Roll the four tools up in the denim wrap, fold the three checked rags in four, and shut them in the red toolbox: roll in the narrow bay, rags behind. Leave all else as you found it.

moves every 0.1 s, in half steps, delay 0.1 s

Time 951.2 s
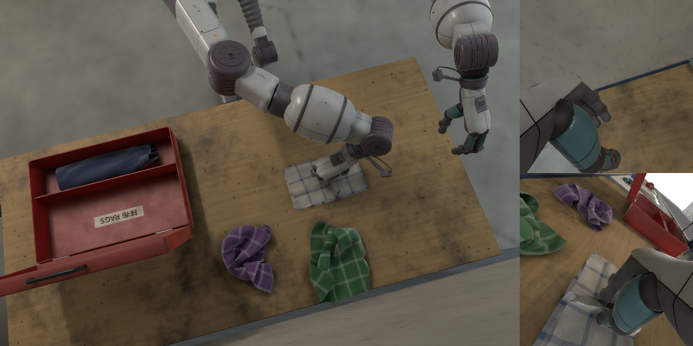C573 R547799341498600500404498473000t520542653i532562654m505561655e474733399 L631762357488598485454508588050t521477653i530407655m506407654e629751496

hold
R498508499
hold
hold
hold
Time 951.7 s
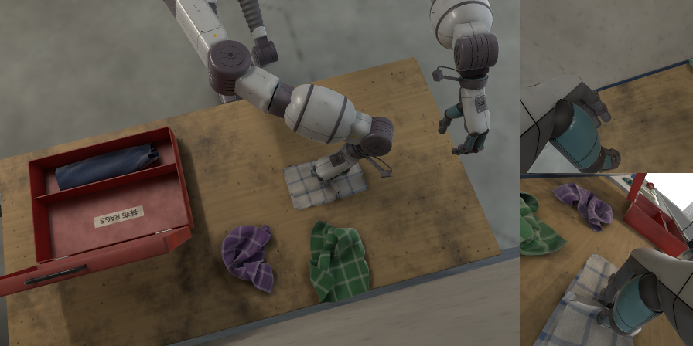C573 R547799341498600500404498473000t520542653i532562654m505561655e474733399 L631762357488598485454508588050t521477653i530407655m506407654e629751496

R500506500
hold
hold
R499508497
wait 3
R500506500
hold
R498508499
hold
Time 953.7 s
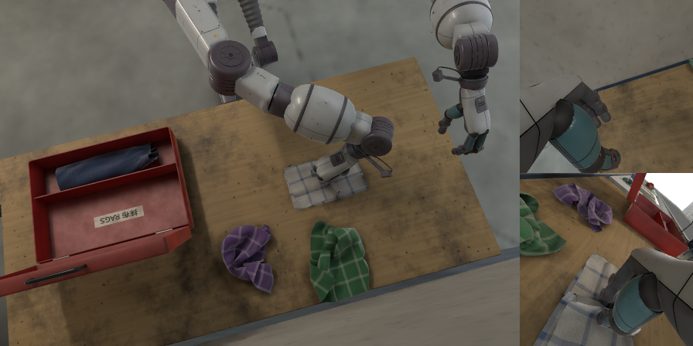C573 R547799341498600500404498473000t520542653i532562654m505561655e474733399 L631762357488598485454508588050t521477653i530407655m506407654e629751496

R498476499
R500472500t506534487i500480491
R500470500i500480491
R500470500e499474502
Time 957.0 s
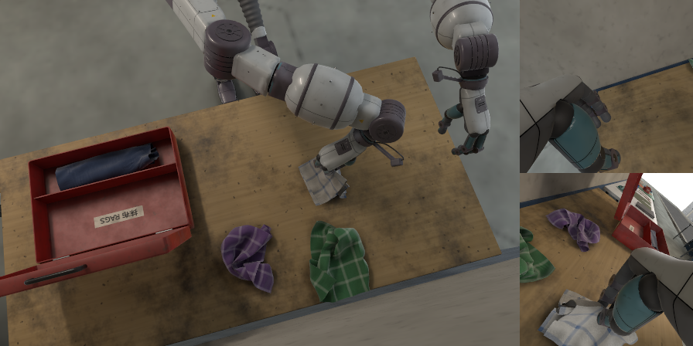C573 R547775341498600500404498473000t520542654i530561654m505562655e475714402 L631762357488598485454508588050t521477653i530407655m506407654e629750496

R487474501e482474497
R482462502e478460500
R472444502498502499500e468444497
R464434502e465436498
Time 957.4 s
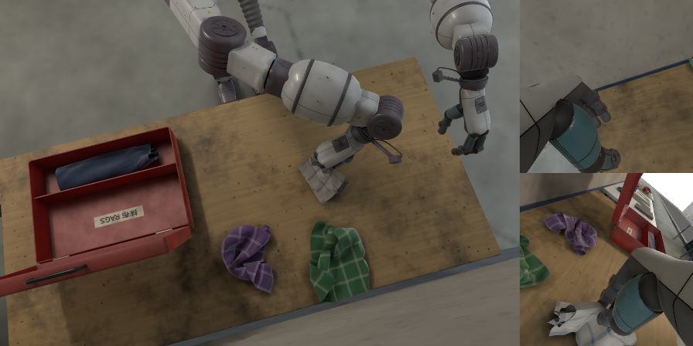C573 R544769341498600500404498473000t520542654i530561654m505562655e472710401 L631762357488598485454508588050t521477653i530407655m506407654e629751496

R454430503e458432498
R447434502501500503500e450438499
R436444502e437440496
R425456499501502503500e425450492
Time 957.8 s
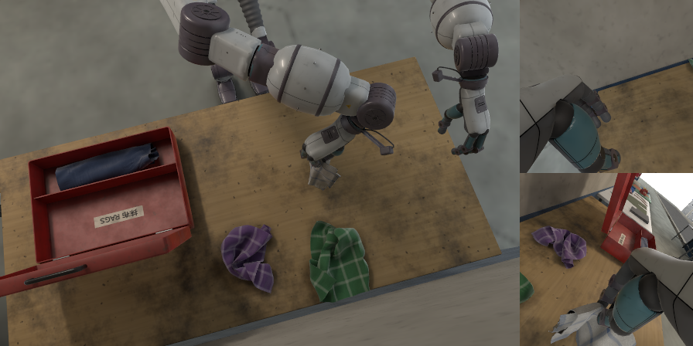C573 R534756342497600498404497473000t520542654i530561654m505562655e463696401 L631762357488598485454508588050t521477653i530407655m506407654e629751496

R413466499e419456488
R411474499501502503500e415464490
R409474498e414466491
R409476498501502503500e416470495
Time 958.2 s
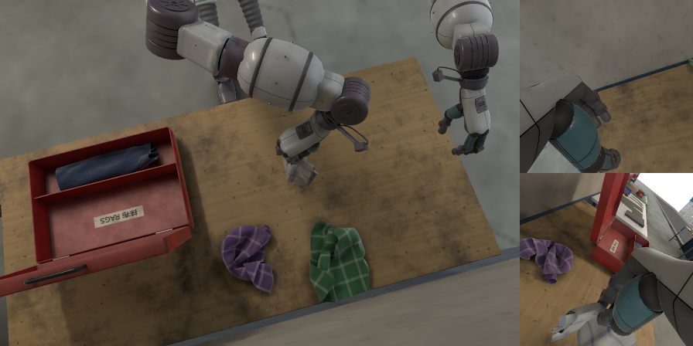C573 R517749341496600498403495474000t520542654i530561654m505562655e446686399 L631762357488598485454508588050t521477653i530407655m506407654e629751496

R409474498501502503500e418470499
R411474499e421472501
R409474498501502503500e422474504
R407476497501502503500e422476507
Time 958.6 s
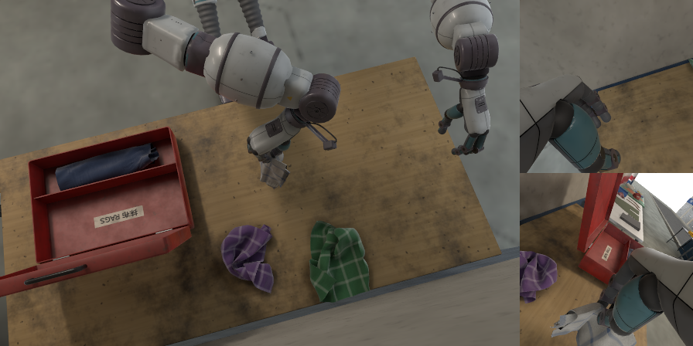C573 R498744341495600498403494475000t520542654i530561654m505562655e428680398 L631762357488598485454508588050t521477653i530407655m506407654e629751496

R409480495499502504500e423480510
R411484492e427486508
R410490486501500503500e426490509
R408496482502500504500e428496509
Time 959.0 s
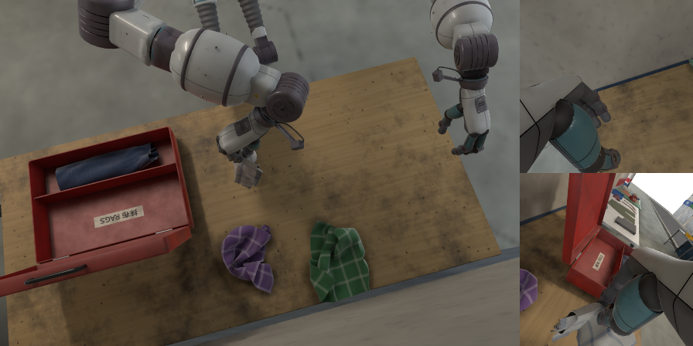C573 R479740339493600497403492476000t520542654i530561654m505562655e412676400 L631762357488598485454508588050t521477653i530407655m506407654e629751496

R409498481e430500510
R409498481501500503500e430502510
R407500480e429504512
R407500480499500502500e433504512
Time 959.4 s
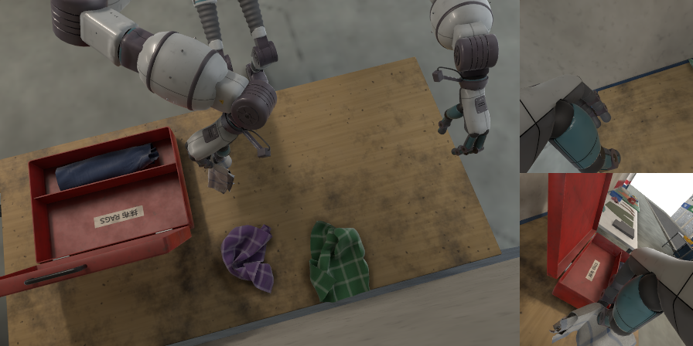C573 R460740335491600498403491476000t520542654i530561654m505562655e397676402 L631762357488598485454508588050t521477653i530407655m506407654e629751496

R408500478498500503500e438506513
R408502478e438506516
R410502479501500503500e440508517
R409502481e439508518
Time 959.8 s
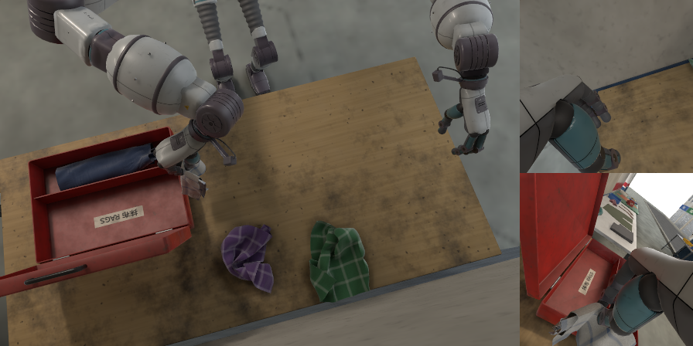C573 R439740330489599497404489476000t520542654i530561654m505562655e380677406 L631762357488598485454508588050t521477653i530407655m506407654e629751496

R407500480498500503500e440508520
R407500480498500503500e443510519
R408504478e439528514
R409504476501500503500e437542510
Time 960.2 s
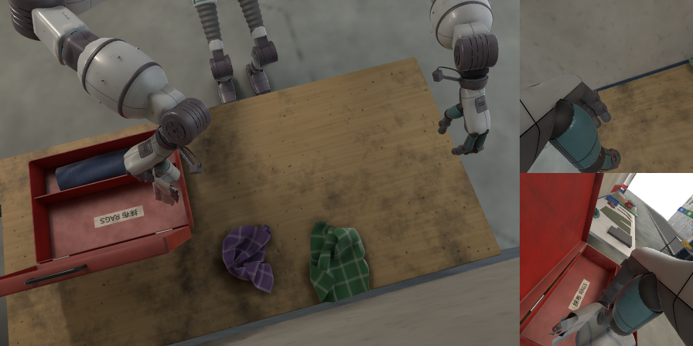C573 R423740326488599497404488476000t520542654i530561654m505562655e371679409 L631762357488598485454508588050t521477653i530407655m506407654e629751496

R407510477e439538514
R408512478498502503500
R411512477e447540514
R411512477499500502500
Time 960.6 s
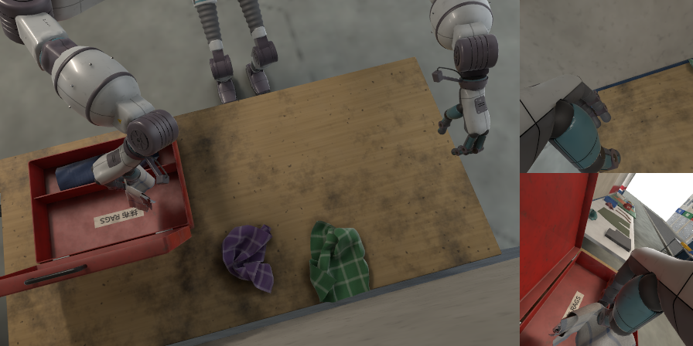C573 R404742321486599497404486476000t520542654i530561654m505562655e359686411 L631762357488598485454508588050t521477653i530407655m506407654e629751496

R409516476501500503500
R409514476e454544514
R409514476e455542515
R408514478499500502500e460530519
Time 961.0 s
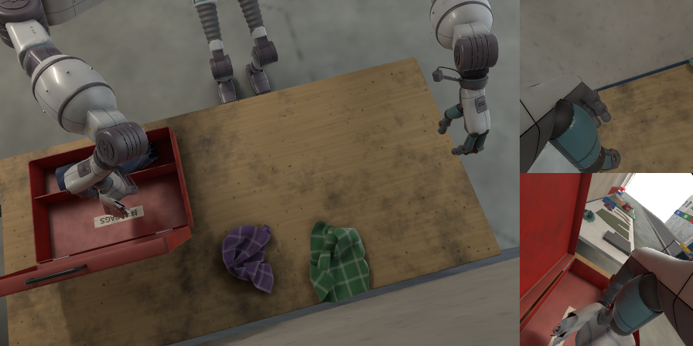C573 R386744316486599497404485476000t520542654i530561654m505562655e349694414 L631762357488598485454508588050t521477653i530407655m506407654e629751496

R411514477498500503500e463532518
R411516477e464538517
R411522477
R413528479499500502500
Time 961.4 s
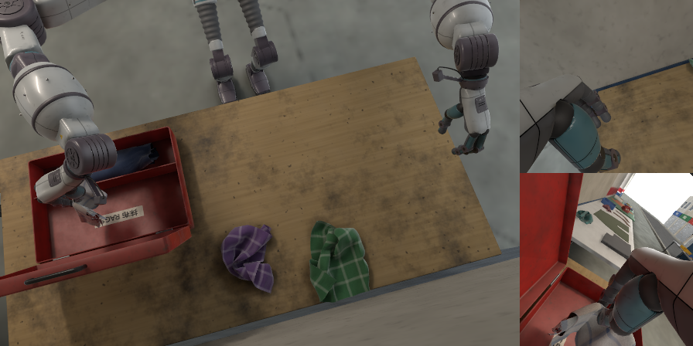C573 R367747311485599497404484477000t520542654i530561654m505562655e341702417 L631762357488598485454508588050t521477653i530407655m506407654e629751496

R417534479
R420540479
R426542480
R432538482e480532511
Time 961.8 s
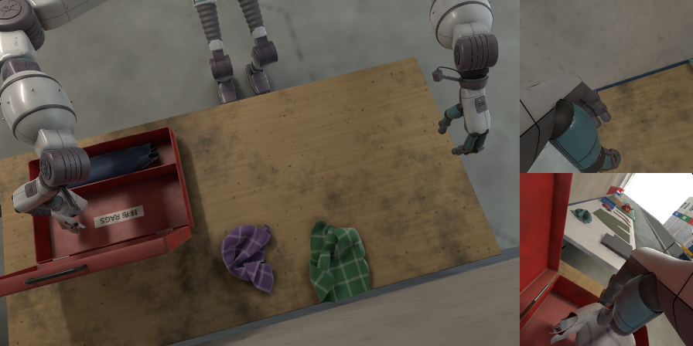C573 R348756306484599497404484477000t520542654i530561654m505562655e335709420 L631762357488598485454508588050t521477653i530407655m506407654e629751496

R444532486
R455524488
R470514494
R483508496
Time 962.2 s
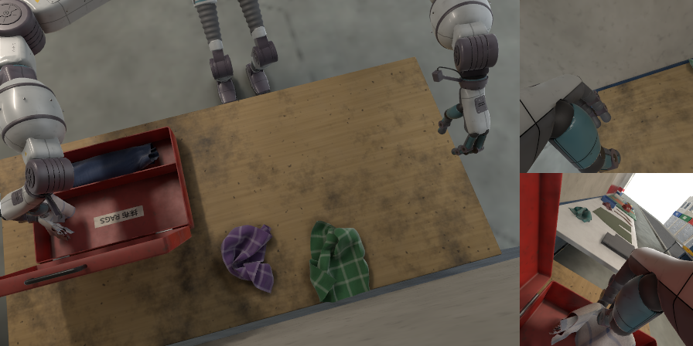C573 R339761304484599496404484477000t520542654i530561654m505562655e334713421 L631762357488598485454508588050t521477653i530407655m506407654e629751496

R492504497
R498502499499500502500
hold
hold
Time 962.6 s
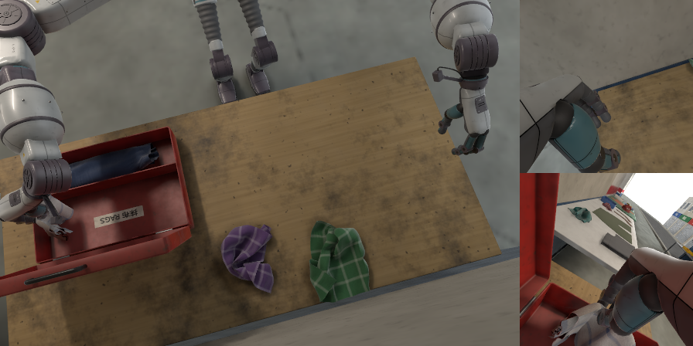C573 R338762303484599496404483476000t520542654i530561654m505562655e333713421 L631762357488598485454508588050t521477653i530407655m506407654e629751496

hold
hold
hold
hold
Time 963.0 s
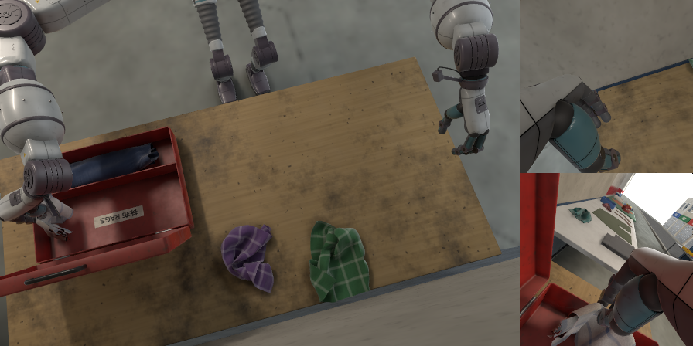C573 R338761303484599496404483477000t520542654i530561654m505562655e333713421 L631762357488598485454508588050t521477653i530407655m506407654e629751496

hold
hold
hold
hold
hold
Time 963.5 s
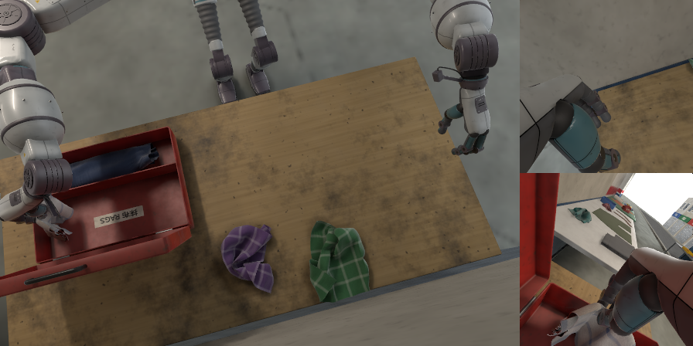C573 R338761303484599496404483477000t520542654i530561654m505562655e333713421 L631762357488598485454508588050t521477653i530407655m506407654e629751496

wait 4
R504500501
R511498502501500498500
R523498506
R536498508499500497500
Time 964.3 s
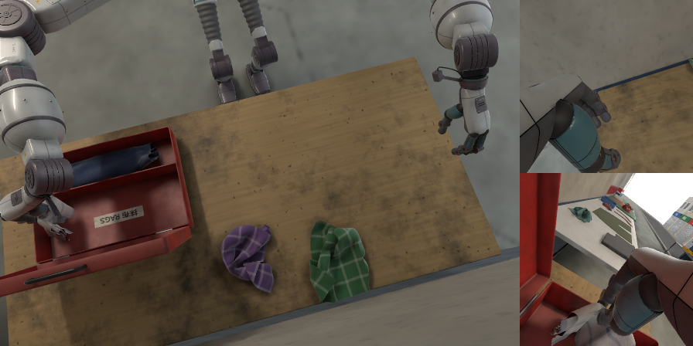C573 R340761304484599496404484477000t520542654i530561654m505562655e333713421 L631762357488598485454508588050t521477653i530407655m506407654e629751496

R549496510501500496500
R560494512502500494500e511490491
R570494514502500494500e514486490
R576496516502500494500e515488489
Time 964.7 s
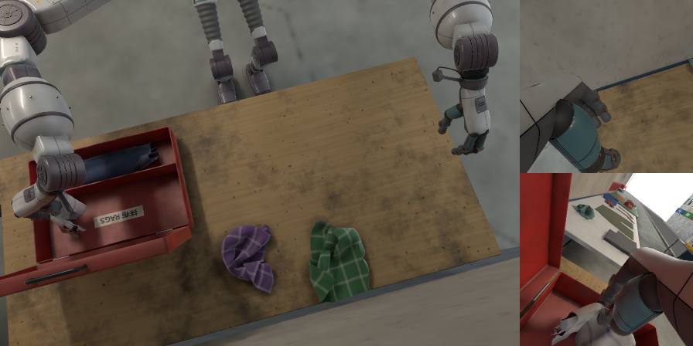C573 R350761306487599496404487476000t520542654i530561654m505562655e334713420 L631762357488598485454508588050t521477653i530407655m506407654e629751496

R578496517502500494500e516492487
R579494516502500494500e520488485
R578496517505500493500
R576494516503500492500
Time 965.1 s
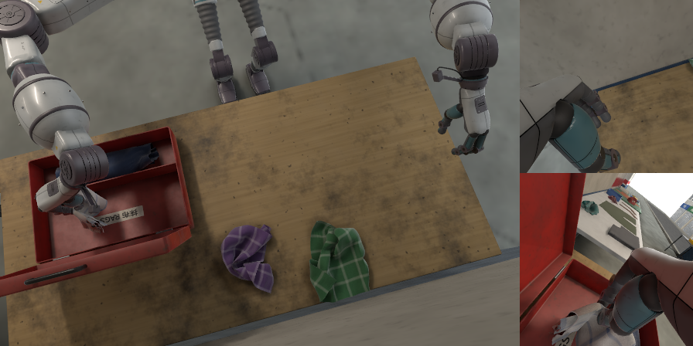C573 R366760310491600497403490476000t520542654i530561654m505562655e337710418 L631762357488598485454508588050t521477653i530407655m506407654e629751496

R578496517503500492500
R578498517503500492500
R576500516502500494500e525490481
R577502515502500494500e523490484
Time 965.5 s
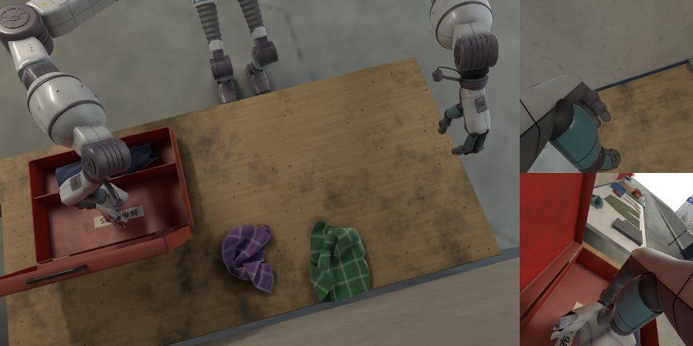C573 R382759314496600498403495476000t520542654i530561654m505562655e342710414 L631762357488598485454508588050t521477653i530407655m506407654e629751496

R578504517503500492500e524494483
R577508519503500492500e524498483
R578506517503500492500e527496482
R576504516503500492500e527496482
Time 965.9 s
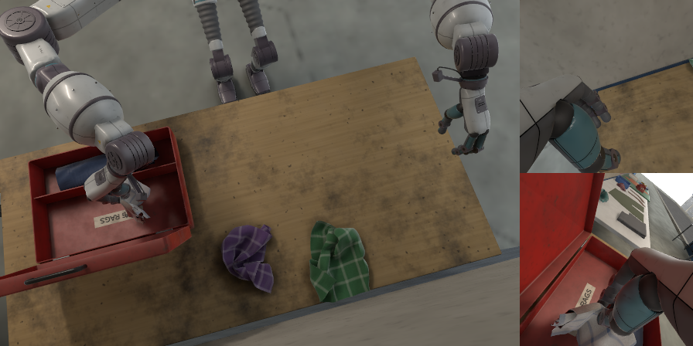C573 R398760318500600499403500476000t520542654i530561654m505562655e347708411 L631762357488598485454508588050t521477653i530407655m506407654e629751496

R574504517503500492500e527498482
R565504515503500492500e526496484
R553504512
R542502510501500496500
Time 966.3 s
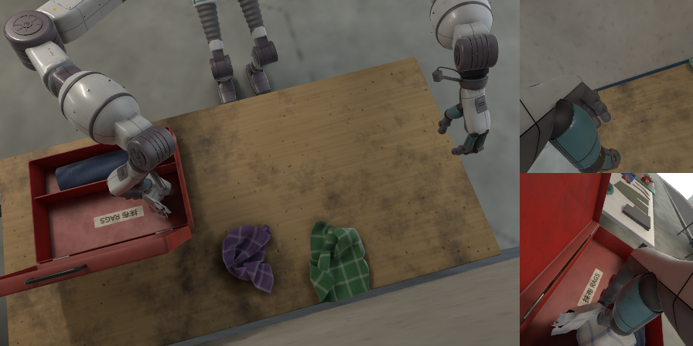C573 R414761321505600501403505476000t520542654i530561654m505562655e354707406 L631762357488598485454508588050t521477653i530407655m506407654e629751496

R529504508
R517502504502500497500
R507500500
R503500499
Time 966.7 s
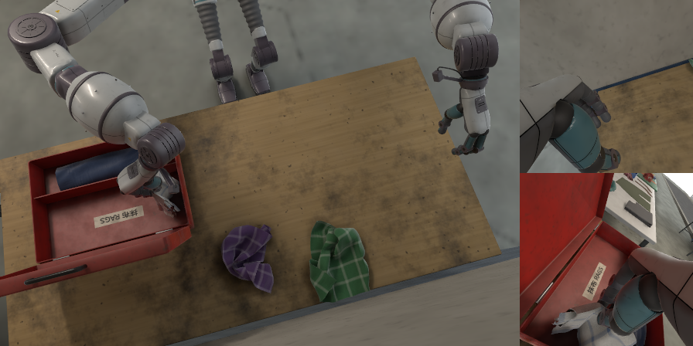C573 R418762322507600502403507476000t520542654i530561654m505562655e355708405 L631762357488598485454508588050t521477653i530407655m506407654e629751496

R500500500
hold
hold
hold
hold
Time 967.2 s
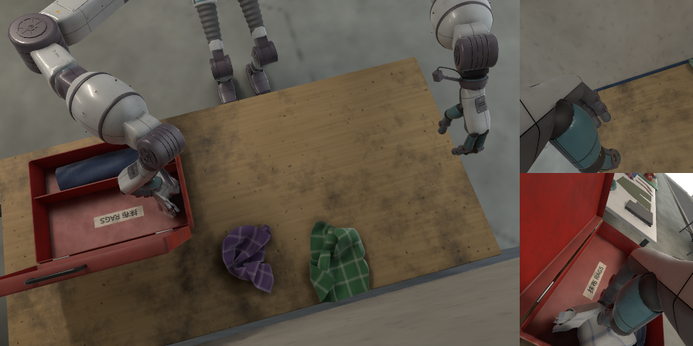C573 R418762322507600502403507476000t520542654i530561654m505562655e356708405 L631762357488598485454508588050t521477653i530407655m506407654e629751496

hold
hold
R500504500
R500510500499500497500
R500520500500500493500
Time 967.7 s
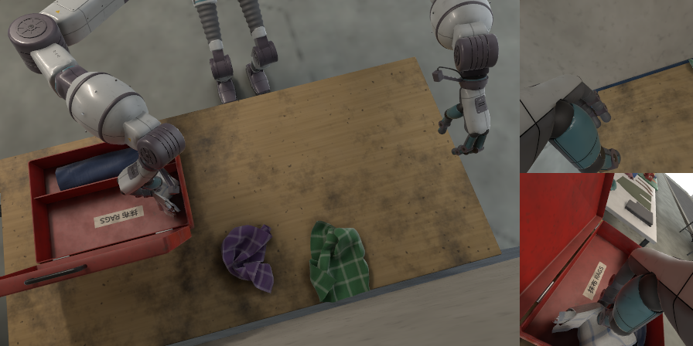C573 R418762322507600502403507476000t520542654i530561654m505562655e356708405 L631762357488598485454508588050t521477653i530407655m506407654e629751496

R497526501502500489500
R491532499504498488500
R483534496504498488500e478514511
R476534493502500487500
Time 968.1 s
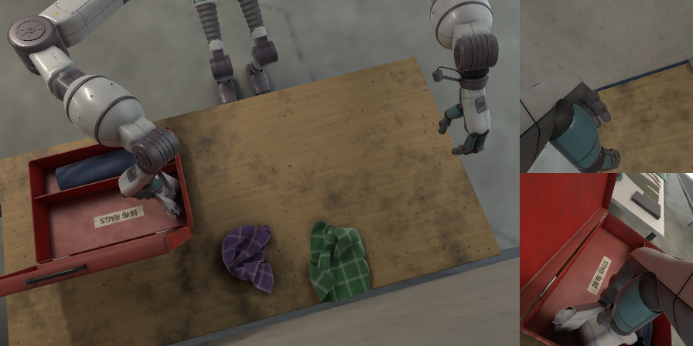C573 R417769322515599504404516475000t520542654i530561654m505562655e352712406 L631762357488598485454508588050t521477653i530407655m506407654e629751496

R470532491502500487500
R467532492502500487500
R464530492504500488500
R464528492502500489500
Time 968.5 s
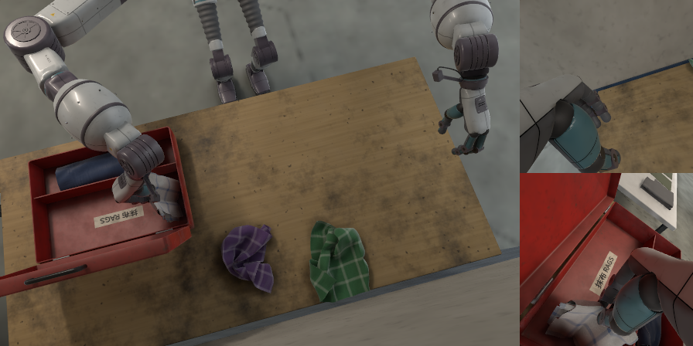C573 R412774321523597506406523476000t520542654i530561654m505562655e348715409 L631762357488598485454508588050t521477653i530407655m506407654e629751496

R465530491502500489500
R467530492502500487500
R467530492502500487500
R466530493502500487500e477514516
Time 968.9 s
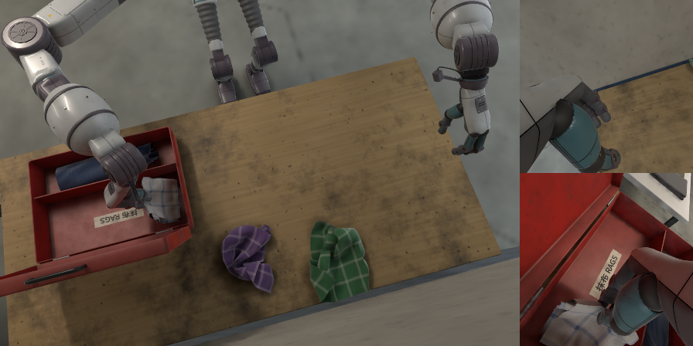C573 R405780319531595508408532476000t520542654i530561654m505562655e343719412 L631762357488598485454508588050t521477653i530407655m506407654e629751496

R466530493504500488500e480510515
R465530491504500488500
R465532491502500489500
R467530492501502488500
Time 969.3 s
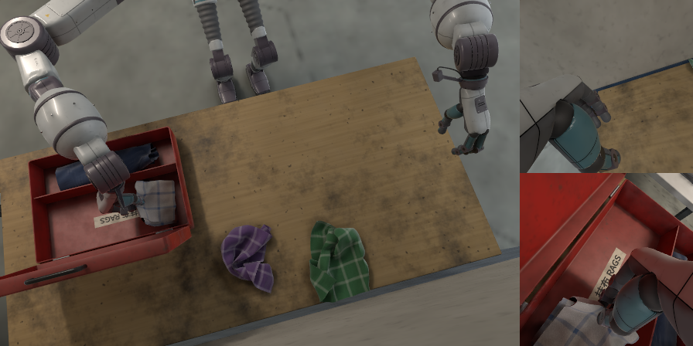C573 R399786317539592510411540477000t520542654i530561654m505562655e339722415 L631762357488598485454508588050t521477653i530407655m506407654e629751496

R466530493502502487500
R470526494504500488500
R473524493501500491500
R482516495500500493500
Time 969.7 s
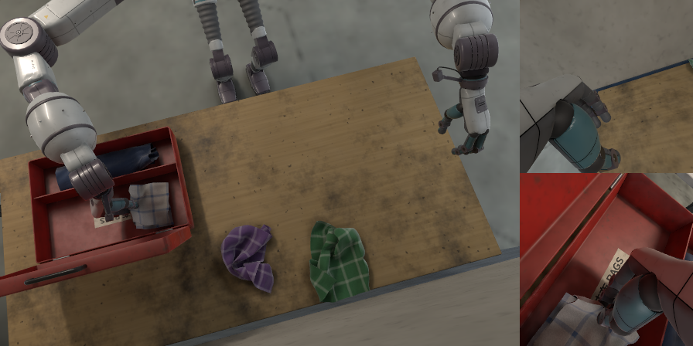C573 R392792316546588512415548478000t520542654i530561654m505562655e335725417 L631762357488598485454508588050t521477653i530407655m506407654e629751496

R488510496
R496504499
hold
hold
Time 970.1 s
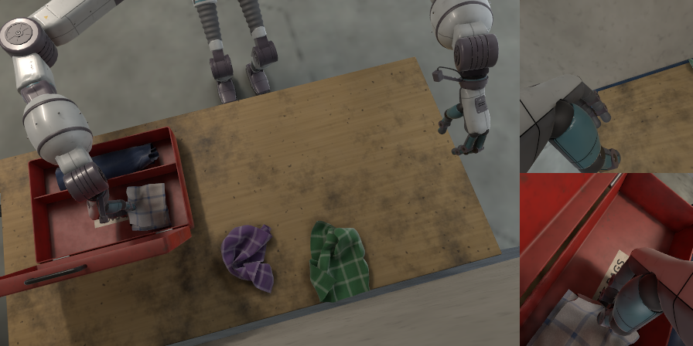C573 R390794315549587512416550479000t520542654i530561654m505562655e334727418 L631762357488598485454508588050t521477653i530407655m506407654e629750496

hold
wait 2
R497506501501500498500
R497512501502500497500
R497512501502500497500
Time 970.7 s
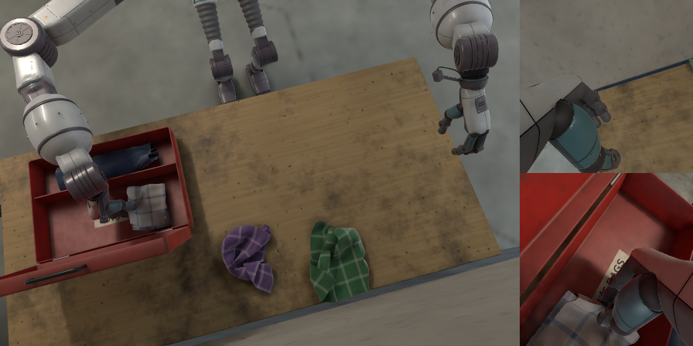C573 R390795315549586512416550479000t520542654i530561654m505562655e334727418 L631762357488598485454508588050t521477653i530407655m506407654e629750496

hold
hold
R500498500
hold
hold
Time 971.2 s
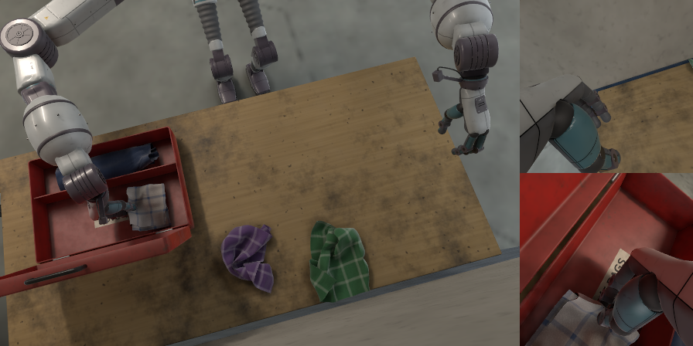C573 R390796315550586513417551479000t520542654i530561654m505562655e334728418 L631762357488598485454508588050t521477653i530407655m506407654e629750496

Rt505531488i498484492m501491494
Rt503516494i499498497m501502497
Rt501500499i499514500m501513500
Rt500492500i497514500m501513500
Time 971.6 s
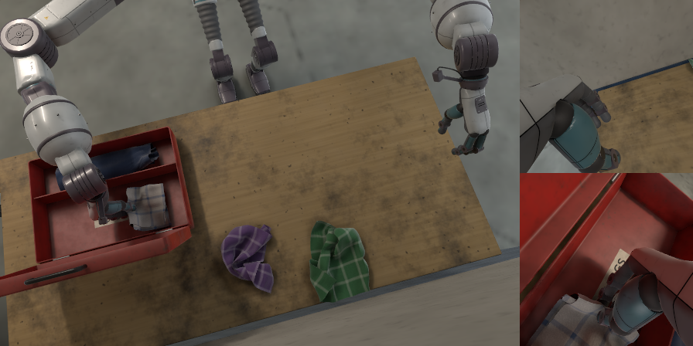C573 R390796315550586513417551479000t521546652i531566654m506567654e334728418 L631762357488598485454508588050t521477653i530407655m506407654e629751496

Rt501489501i498517500m500516500
Ri499511501m500509500
Rt500497500i500505501
hold
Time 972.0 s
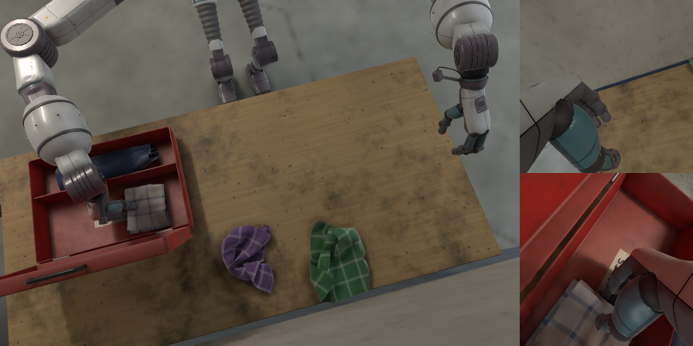C573 R390796315550586513417551479025t521535653i529581654m506581654e334728418 L631762357488598485454508588050t521477653i530407655m506407654e629751496

Rm500499500
Ri500499500
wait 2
R494498498
R485496497499500502500
R472490495499500504500e495488507
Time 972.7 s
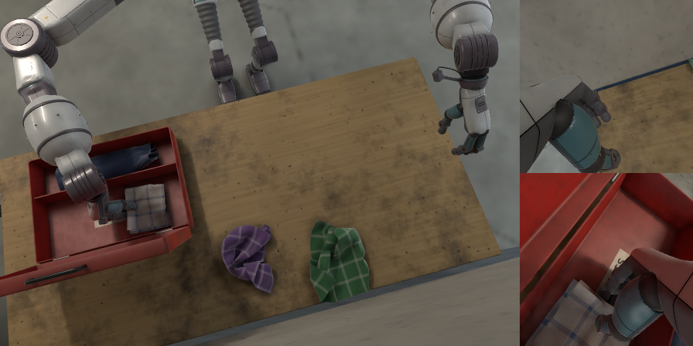C573 R390796315550586513417551479024t521535653i530580655m506580654e334728418 L631762357488598485454508588050t521477653i530407655m506407654e629751496

R464482492499500509500
R462468491495500514500
R469460496494498520500
R487446501493494524500
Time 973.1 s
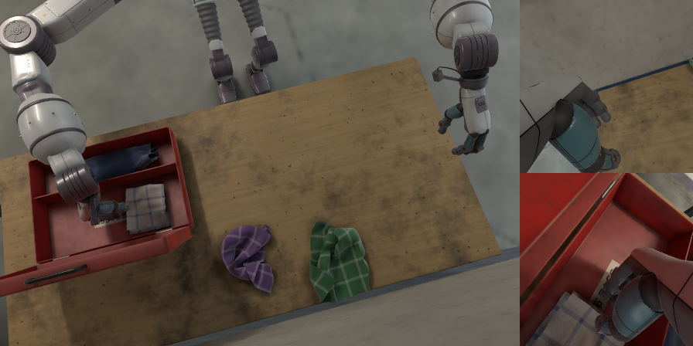C573 R382791313544589511413545478024t521535653i530580655m506580654e333724419 L631762357488598485454508588050t521477653i530407655m506407654e629750496

R504438505495492525500
R519434508493490524500
R524432511493490524500e511470495
R528434512493488524500e511468495
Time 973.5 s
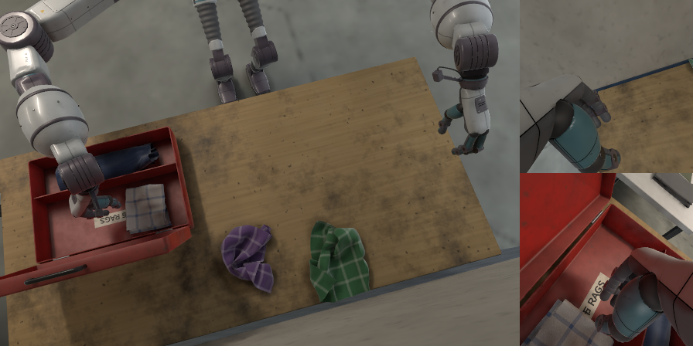C573 R382780314529595508409530472024t521535653i530580655m506580654e334721419 L631762357488598485454508588050t521477653i530407655m506407654e629750496

R530436513493488524500e515466493
R534442514492486522500
R539452517494484520500
R552458516494478515500
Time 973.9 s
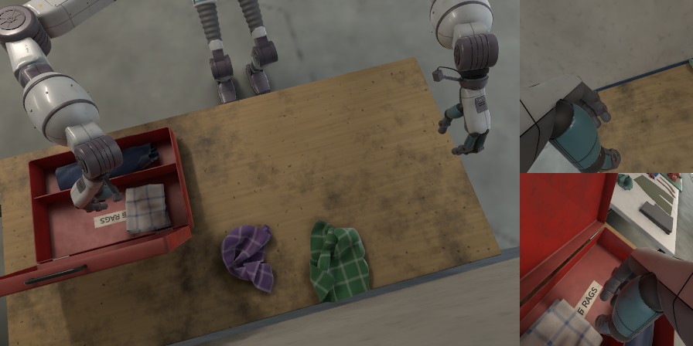C573 R387768317512599504408513463024t521535653i530580655m506580654e336715418 L631762357488598486454507588050t521477653i530407655m506407654e629751496

R558470521494474513500
R562476523493474510500
R563476522494472508500e507486497
R565476523494472508500e511482495
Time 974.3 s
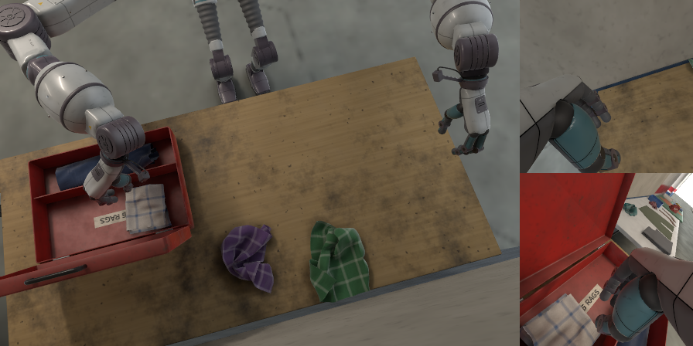C573 R397760321502600500415502448024t521535653i530580655m506580654e338712417 L631762357488598485454508588050t521477653i530407655m506407654e629751496

R565478523494472508500e511482495
R558482521495476507500e508490496
R551482518495478507500e508490496
R535488512498484503500e508492496
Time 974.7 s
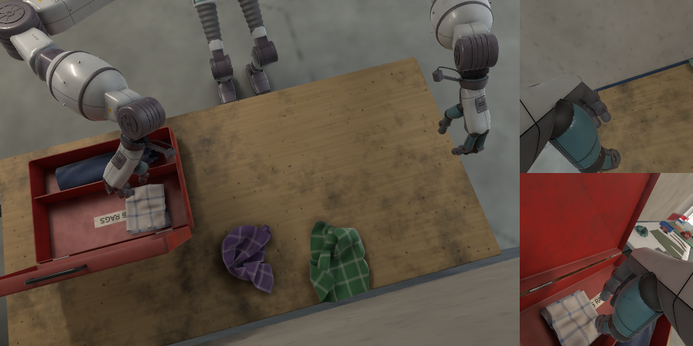C573 R410756325496600495427494432024t521535653i530580655m506580654e340709416 L631762357488598485454508588050t521477653i530407655m506407654e629751496

R522492508499490502500
R509498504
hold
R500500500500500500500
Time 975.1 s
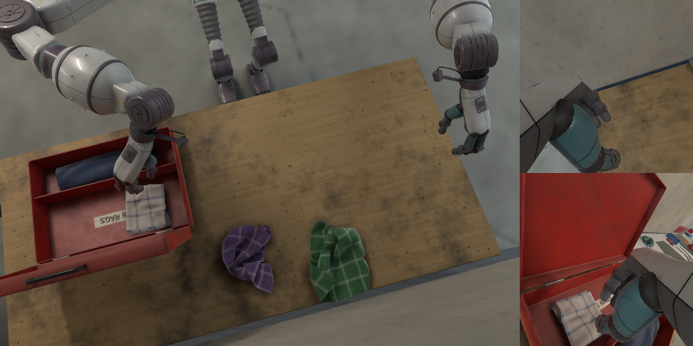C573 R415754327494600494433491427024t521535653i530580655m506580654e341708416 L631762357488598485454508588050t521477653i530407655m506407654e629751496

hold
R498500499t500498500i500502500m500503500
R497504498500496500500t500495500i500506500m500506500
R492508497500492500500t500491500i500509500m500509500
R485516494501486498500t500489500i500511500m500510500
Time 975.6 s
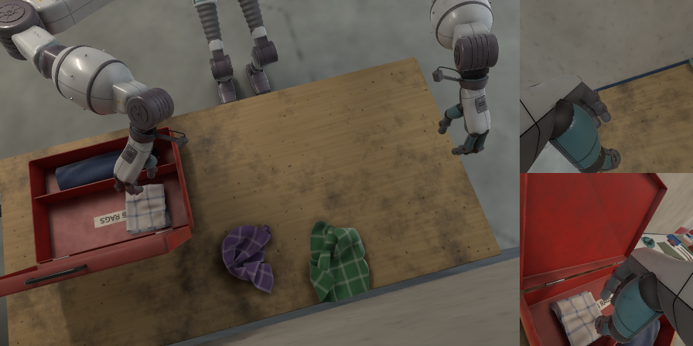C573 R415754327494600494434491425031t521532653i530584655m506584654e340708416 L631762357488598485454508588050t521477653i530407655m506407654e629751496

R477522491503478499500t500489500i500511500m500511500
R469528488503470499500t500491500i500509500m500509500
R466530486503466499500m500506500
R466532486502466497500
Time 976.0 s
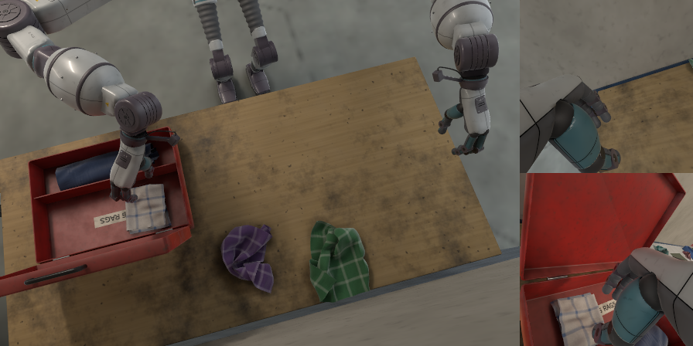C573 R410759325495600495447493415056t521520653i530597655m506597654e335712420 L631762357488598485454508588050t521477653i530407655m506407654e629751496

R466534486502466497500e458524539
R466534486502466497500e461522539
R466532486501466498500e465520537
R466534486501466498500
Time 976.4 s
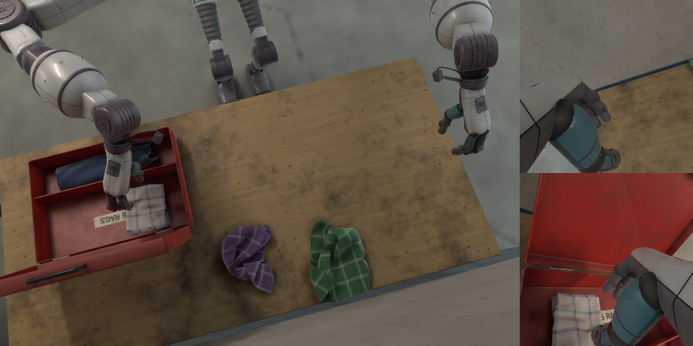C573 R404766322497600496469495405059t521518653i530598655m506598654e327717427 L631762357488598485454508588050t521477653i530407655m506407654e629751496

R466534486504466498500
R466538486504466498500
R469540486502468497500
R472550488501474498500
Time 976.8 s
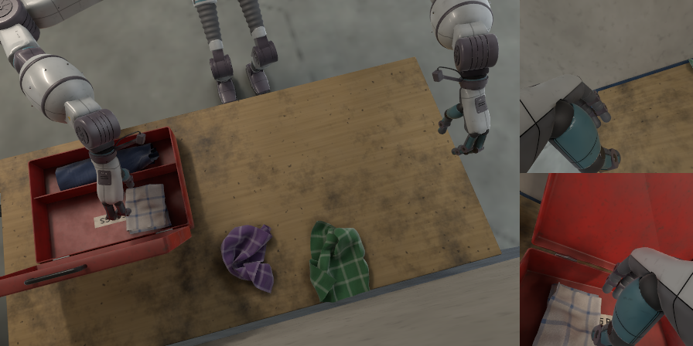C573 R397773319499600498493498400059t521518653i530598655m506598654e322721433 L631762357488598485454508588050t521477653i530407655m506407654e629751496

R476556489501478498500
R481564492500484500500
R484564491498486499500
R489560495
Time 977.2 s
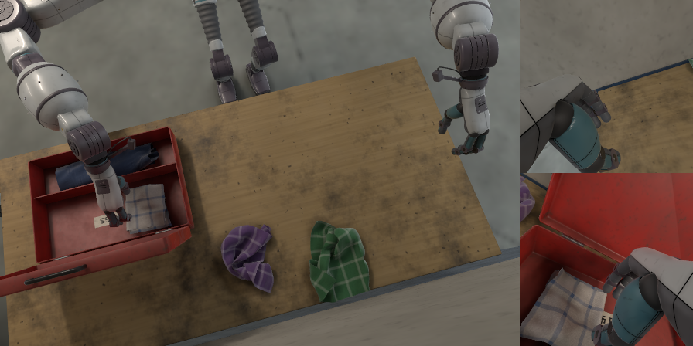C573 R392786317499600498509498400059t521518653i530598655m506598654e319727436 L631762357488598485454508588050t521477653i530407655m506407654e629751496

R492554497500496500500e497506501
R498538499500498500500e501500498
R498524499
R500510500
